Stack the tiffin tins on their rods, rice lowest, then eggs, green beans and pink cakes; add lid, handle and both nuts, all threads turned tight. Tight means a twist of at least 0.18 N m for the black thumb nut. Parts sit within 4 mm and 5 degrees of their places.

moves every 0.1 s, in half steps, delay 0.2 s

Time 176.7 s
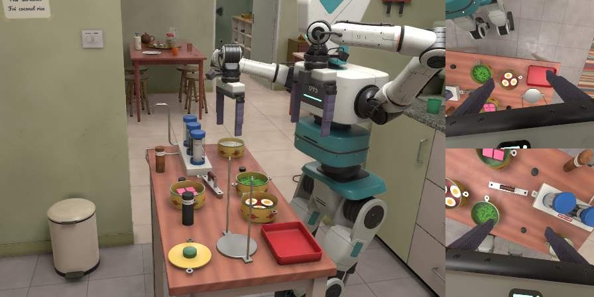C521 R506624618500600500453500588128e497574691 L563597546500600499547500412128e637536530

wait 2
L501500496500498500500
L506498489500496503500
L511496480500492503500
L516496474500490503500e526504500
L519496469501486506500e534506502
L524496468501484506500e541514497
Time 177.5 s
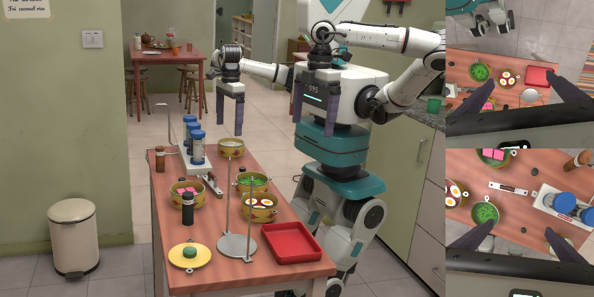C521 R506624618500600500453500588128e497574691 L565597543498600500551501414128e639537529

L527498463503484505500e542518495
L531500458505482507500e548522495
L534504458504480508500e552528493
L537510460507478508500e552534493
L536514465509480508500e550542492
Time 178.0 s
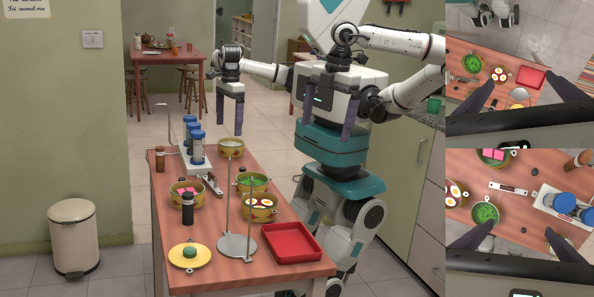C521 R506624618500600500453500588128e497574691 L572596533491600502564507424128e651541529

L535518466509482508500e547548489
L533524472512482507500e544554490
L526532480515484507500e538560487
L518538487515488507500e530564485
L511540496517490508500e521568484
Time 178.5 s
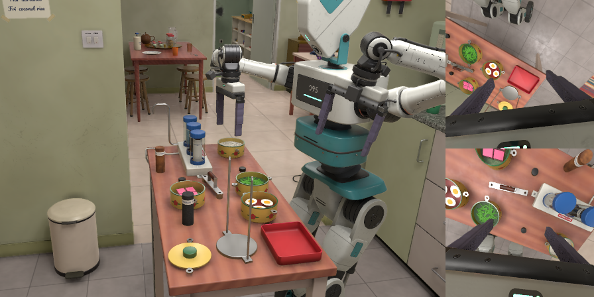C521 R506624618500600500453500588128e497574691 L582601524482598510576521438128e665555526

L503544505518494507500e512570482
L493546515516498505500e499570479
L482544522515502504500e486570476
L476542530516508503500e476570473
L469538539514512501500e464562474
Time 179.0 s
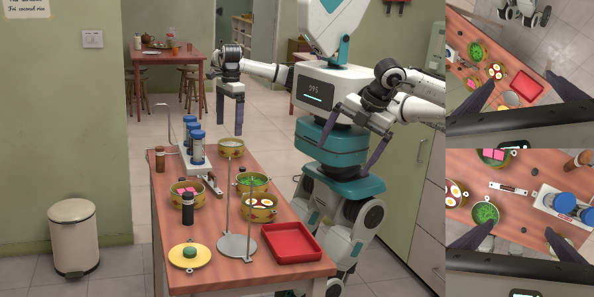C521 R506624618500600500453500588128e497574691 L583613525474593525577536448128e670575521

L462534544509514502500e455554474
Re501500498 L460530550506516499500e446548474
L459524551503518500500e438536475
L458518556498522499500e429524476
L460516555495522496500e427510479
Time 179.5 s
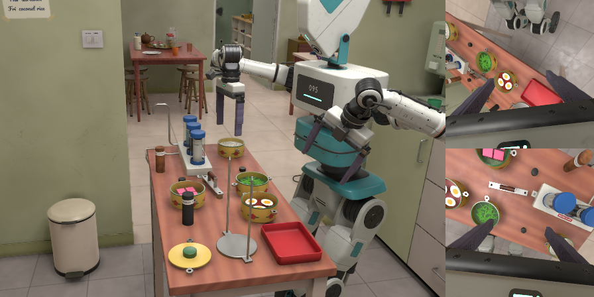C521 R506624618500600500453500588128e497574691 L573623536477590537570542442128e659591514

L464510551493522497500e429500483
L471508546490522497500e432492489
L475508541487522497500e434484493
L478506536484520497500e440476495
Re500502500 L483506530483516496500e444470499
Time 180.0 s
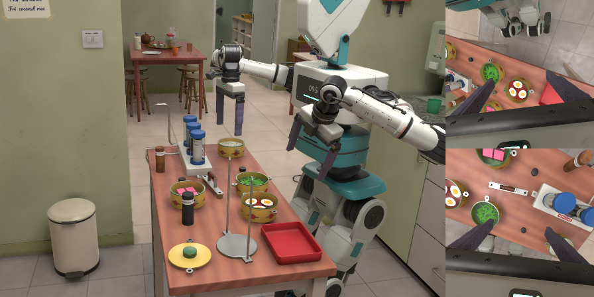C521 R506624618500600500453500588128e497574691 L563626550488593534557535425128e639593509

L486504524481516495500e448468501
L488502518480514496500e453464504
L490500512481512498500e458464507
L492500509481510498500e467466506
L493502505483508499500e470470509
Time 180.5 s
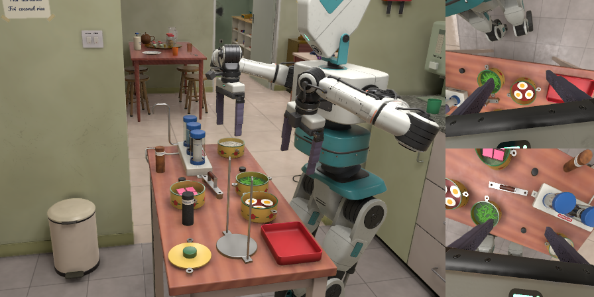C521 R506624618500600500453500588128e497574691 L559628558497598518545517413128e623585508

L496500502486508499500e478472508
L497500500487506497500
L498498499488504498500e484478507
L498498499493502499500
L498500499496502499500
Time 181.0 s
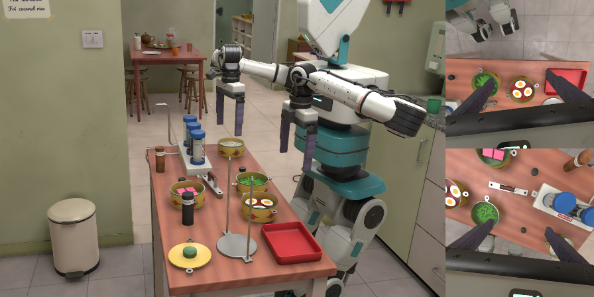C521 R506624618500600500453500588128e497574691 L557628559500600503539503408128e615577511

hold
hold
hold
R500498500 L502498501
R500488500e500488500 L500488500e504484501
R500472500e500472500 L500472500e504468501
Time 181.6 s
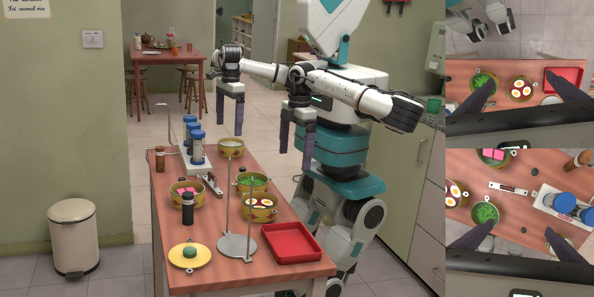C521 R506624618500600500453500588128e497574691 L557628558500600500538500407128e613575511

R500462500e500464500 L500462500e503462500
R500462500e500464500 L500460500e500464500
R500470500e500468500 L500470500e501468498
R500486500e499480502 L500486500e501482498
hold
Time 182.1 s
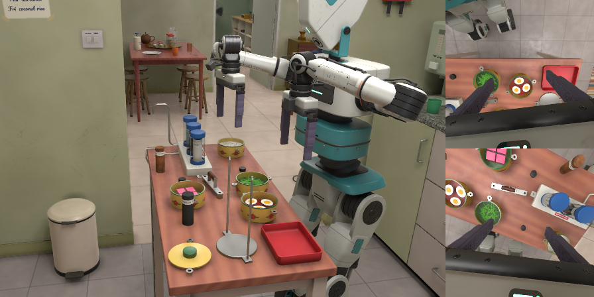C521 R506615618500600500453500588128e498567691 L557619558500600500538500407128e614567512

hold
hold
hold
B501500501
B506500509
B517500526
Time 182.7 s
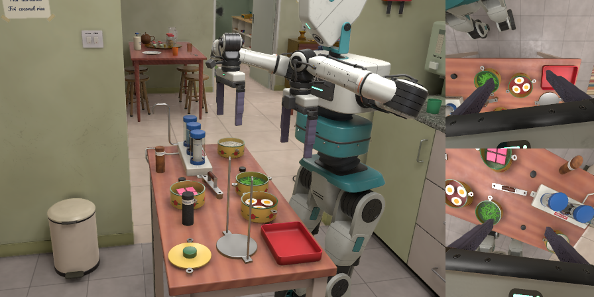C521 R506614618500600500453500588128e497565691 L557618558500600500538500408128e614565511

B529501543
R498502493 B536502552
L500502497 B536502552
L503500500 B530501543
B518500527
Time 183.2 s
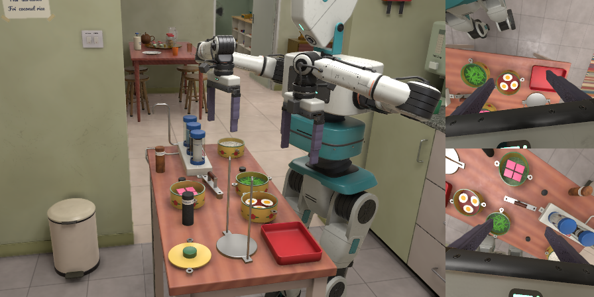C521 R499615596500600500441500581128e483565671 L558618544500600500550500414128e620565507

L500498503 B506500508
R501498506 B499500492
B498500482
R499500502 B499500474
L497500500 B500500465
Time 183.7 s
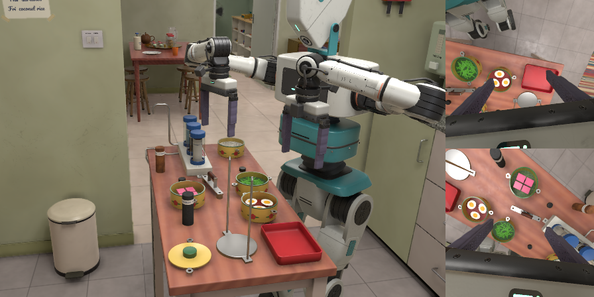C521 R496614588500600500437500578128e474565656 L558618538500600500555500416128e623565503

R499500502 L497500500 B500500456
B500500449
L499500502 B501500442
B501500436
B500500431
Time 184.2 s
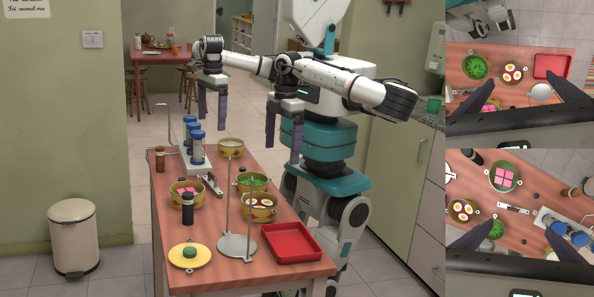C521 R491614603500600500449500586128e479565674 L545618545500600500542500409128e604565501

R500500503 B500500427
B500500424
B500500422
B500500421
B500500421
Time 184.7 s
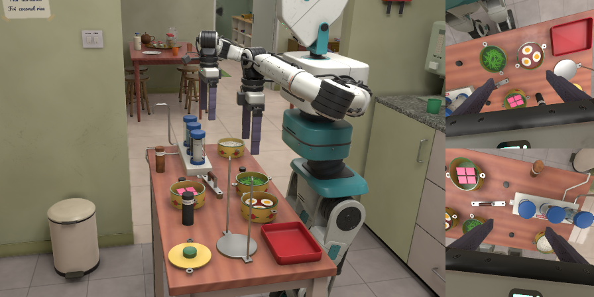C521 R486614636500600500477500597128e494565705 L520618564501600500513500401128e567565504

B500500423
B500500426
L500500500 B500500430
B500500435
B500500441
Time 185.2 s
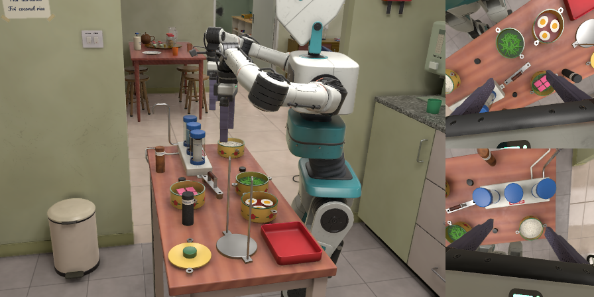C521 R492614668500600500506500600128e520565732 L503618590501600500484500401128e530565519

B500500448
R500500497 B500500455
B500500463
B500500472
L500500497 B500500481
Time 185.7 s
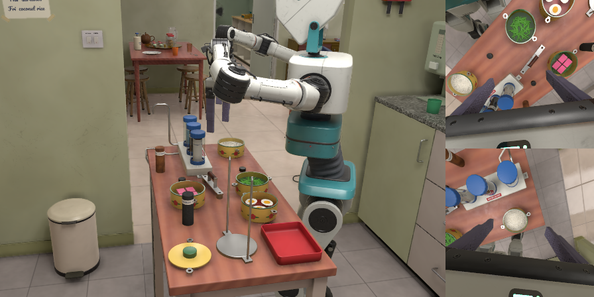C521 R501614689500600500527500596128e543565746 L496618610500600500464500407128e506565536

B500500491
R498500499
hold
hold
R500500500
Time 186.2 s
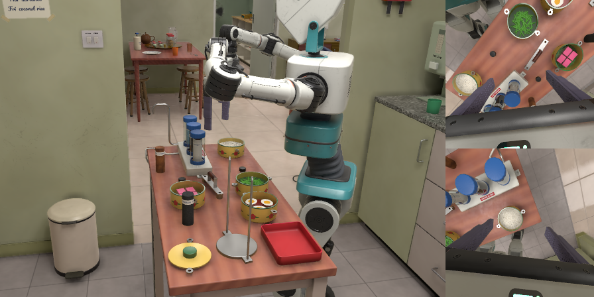C521 R504614693500600500531500595128e550565749 L495618615500600500459500409128e500565542

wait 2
R480486499500500500460e496478489 L505510522
R456470498500500500460e486464473 L511522550
R436456497500500500460e473466457 L515534571
R426452497500500500460e466470447 L519540582
R434456496500500500460e475468449 L521540589
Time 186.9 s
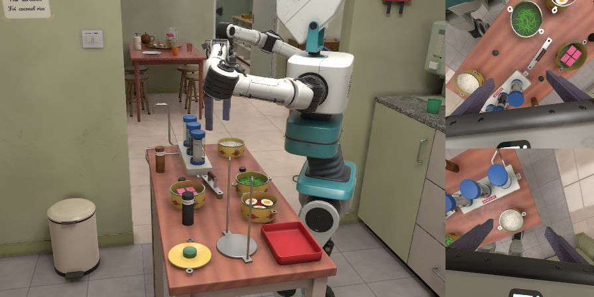C521 R499611693500600500531500595126e549561746 L496620620500600500459500409128e498565546

R451466497500500503464e484466459 L520542590
R474482497e495476478 L522542590
Re499492494 L522540590
L520540590
R500500503500500500500 L520542590
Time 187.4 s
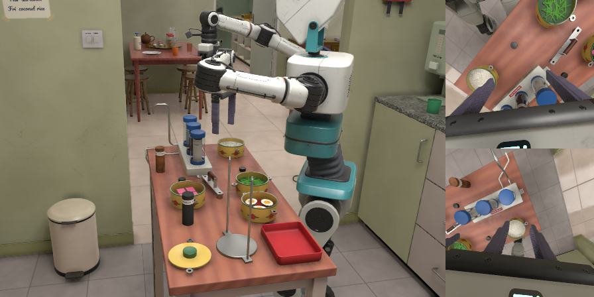C521 R484601691500600500531500595050e543553734 L502632644500600499459499409128e490566571

L520542590
L521540589
L521540586
L517540578e519518572
L510538552
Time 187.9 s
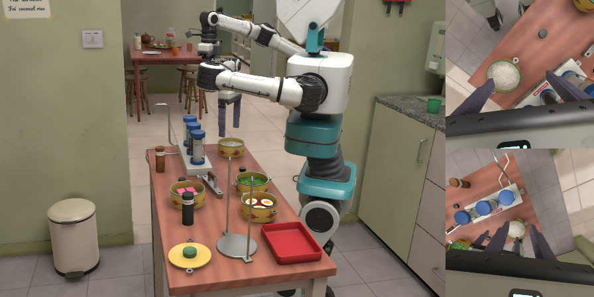C521 R484601692500600500531500595050e543553734 L507643669500600499459499409128e490572597

L503534525
L501522508
L500506503503500500500
hold
hold
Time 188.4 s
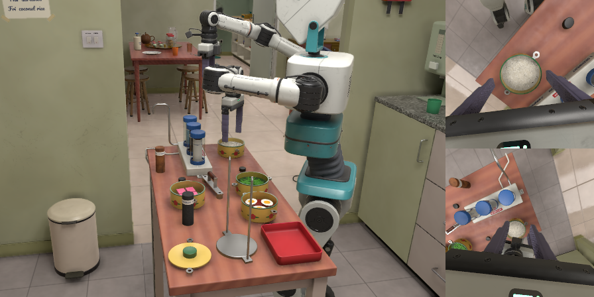C521 R484601692500600500531500595050e543553734 L510653681500600499459499409128e494577609

L497506497500498500500
L495514496
L497526497
L500534500
L501536498
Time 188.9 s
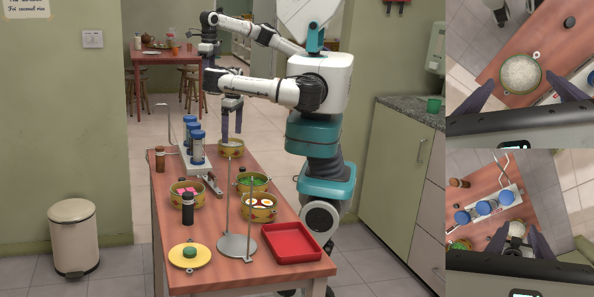C521 R484601692500600500531500595050e543553734 L509654681500600500460500408128e493578608

L500532500
L500528500
L500522500
hold
hold
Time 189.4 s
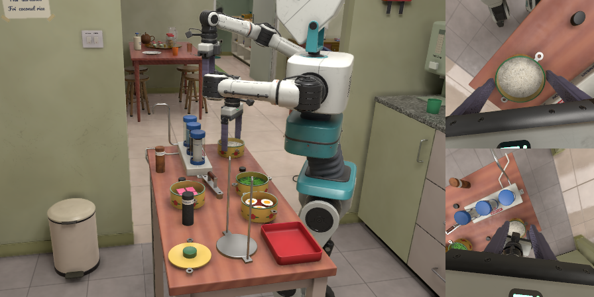C521 R484601692500600500531500595050e543553734 L509663681500600500460500408128e493583609

L502500501502500501481
hold
hold
hold
hold
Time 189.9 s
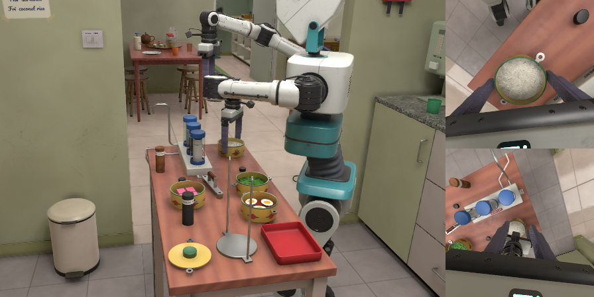C521 R484601692500600500531500595050e543553734 L509665681500600500460500408128e493584609

L500500500
hold
L500500500500500500493
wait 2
L501478496
L499456489e493472487
L499434469e490458471
R501500498 L501422444e484452446
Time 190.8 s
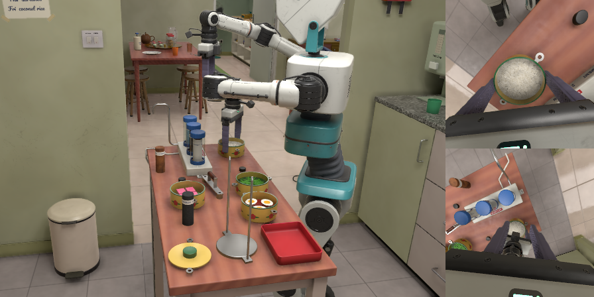C521 R484601692500600500531500595050e543553734 L509663680500600500460500408115e493583608

L501420429e484454433
L500422423e488458429
L502426424e492464427
L502430427e498462429
L501442439
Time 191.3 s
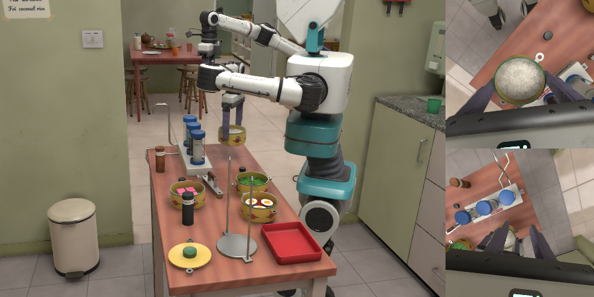C521 R484601692500600500531500595050e543553734 L510644666499600501460501408115e489571593

L501456454
L502476476
hold
hold
L499496502
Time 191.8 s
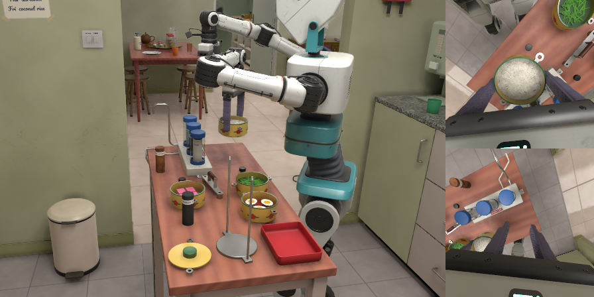C521 R484601692500600500531500595050e543553734 L510631652500600501460501408115e490565579

B500500501
B500500507
B500500519
R498500499 B500500532
R498500496 L500498497 B500500544
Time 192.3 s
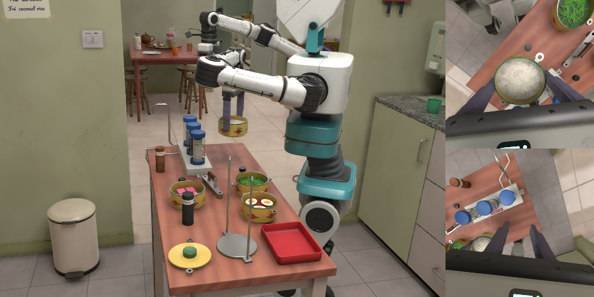C521 R483601691500600500531500595050e542553734 L510631651500600500461500408115e490565578

B500500554
B500500563
L501498498 B500500569
R501500498 B500500572
L501496498500498500500 B500500573
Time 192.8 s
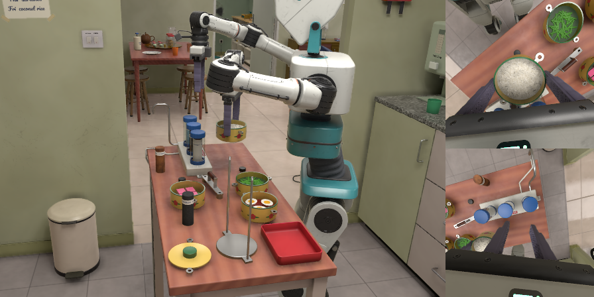C521 R475601669500600500513500599050e525553722 L508631635500600500478500402115e502565560

B500500572
B500500568
B500500561
B500500553
B500500542
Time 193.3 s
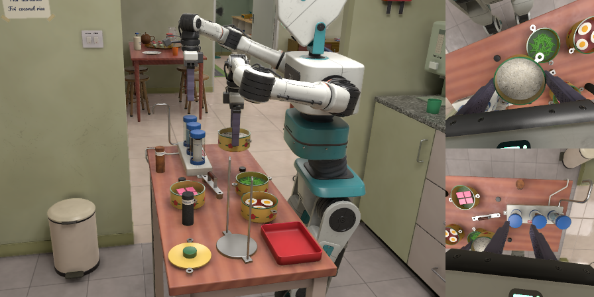C521 R470601634500600500485500599050e503553699 L512631610500600500507500400115e526565536

L499498502 B500500530
R500500503 B500500517
R499500504 L499498504498502499500
hold
L502496501500500500500
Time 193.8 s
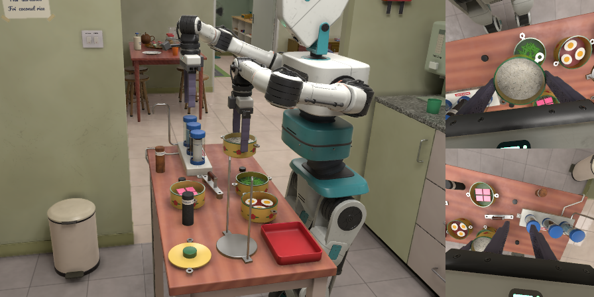C521 R471601616500600500471500596050e495553685 L516631598500600500521500402115e541565527

L501496498
hold
hold
hold
L501478496
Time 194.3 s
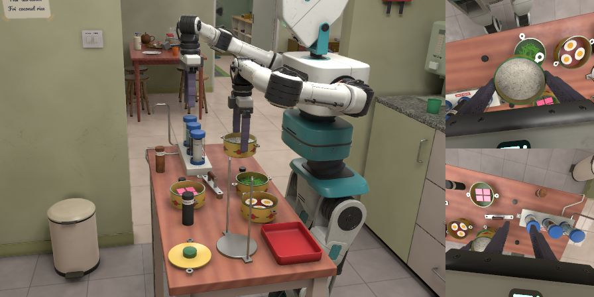C521 R471601616500600500471500596050e495553685 L516631598500600500520500402115e540565528

L500460487500502500500
L499450463500508500500
L499450438500512500504
L497452418500514500500
L498456411500516500500
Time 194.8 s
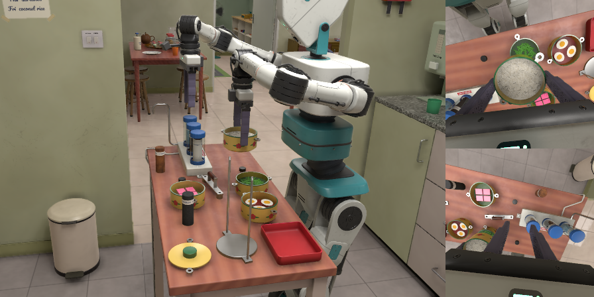C521 R471601616500600500471500596050e495553685 L516622593500600500516500401115e543562525

L496456409499516502500
L496456409497516500500
L498458411497516500500e552494465
L498458411500516500500e559480468
L498458411500516500500e557476474
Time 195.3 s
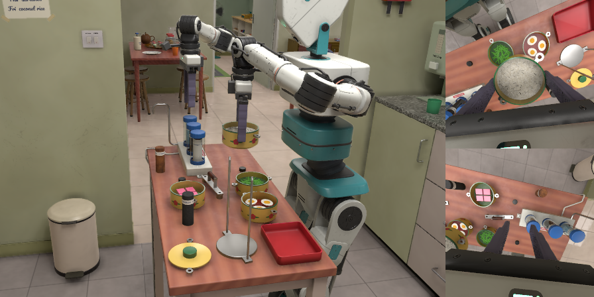C521 R471601616500600500471500596050e495553685 L515611568500600500501500400115e558562511

L496456409497516500500e552476480
L496458409497516500500e550472486
L498460411499516502500e543480488
L497472408499516502500e536496488
L495486404498516499500e534498489
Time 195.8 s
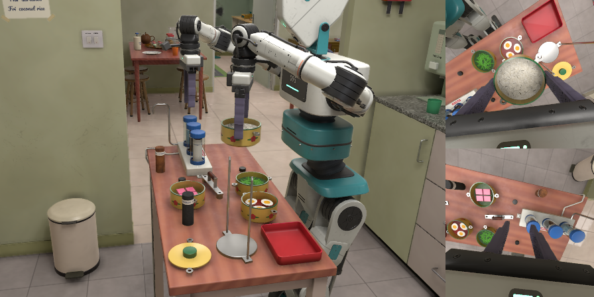C521 R471601616500600500471500596050e495553685 L514601545500600501486501401115e573557504

L497496405498516499500e528500491
L496498412499516502500e523506490
L497498431499512502500
L498498452497508500500
L499498476
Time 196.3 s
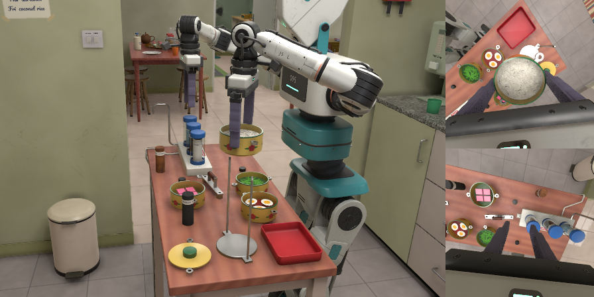C521 R471601616500600500471500596050e495553685 L514597517500600501470501405115e582557501

hold
hold
hold
hold
hold
L499502482502504501500
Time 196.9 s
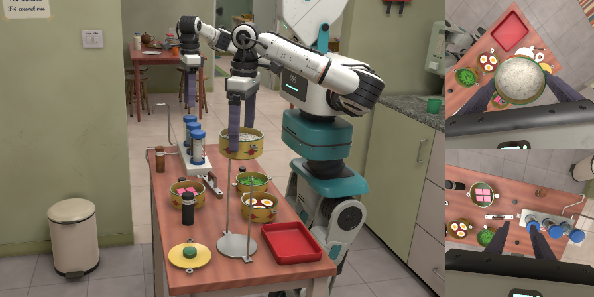C521 R471601616500600500471500596050e495553685 L514598513500600500468500405115e583558501

L499510463502506501500
L499528463502504501500
L500542477500502500500
L500548490
L501546498
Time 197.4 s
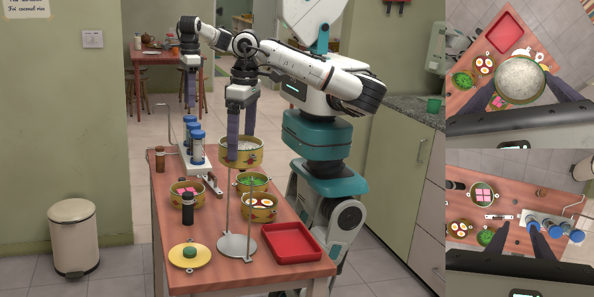C521 R471601616500600500471500596050e495553685 L514603506499600501465501406115e584560500

L502536501
L500524500
L500518500
L500514503500502500500
L502508501e504494501
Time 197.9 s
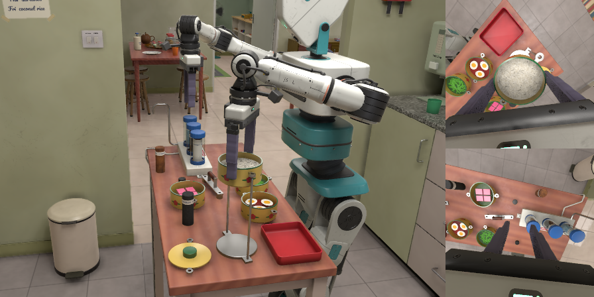C521 R471601616500600500471500596050e495553685 L514613505500600501464500407115e586565498

L500500500e504494501
hold
hold
L500520500
L500548500
